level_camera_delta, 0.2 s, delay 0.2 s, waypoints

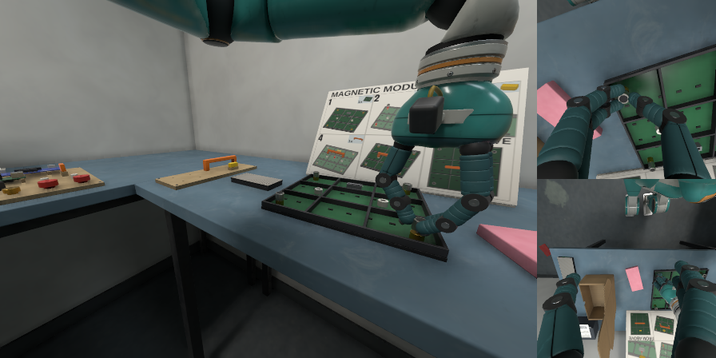R 232 -143 -9, 0 100 0, -84 0 54, 126, tips 0 -75 146, 12 74 147, -12 74 147. L 186 105 202, 0 100 0, -58 0 82, 4, tips 0 11 145, 12 -10 146, -12 -11 146. Base. Head 33 16. Camera 941, 0 27 96, 100 0 0

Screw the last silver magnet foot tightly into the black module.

R500500500 L500501500500500500496t500492497i500507497m500508497 B500500500 E499500
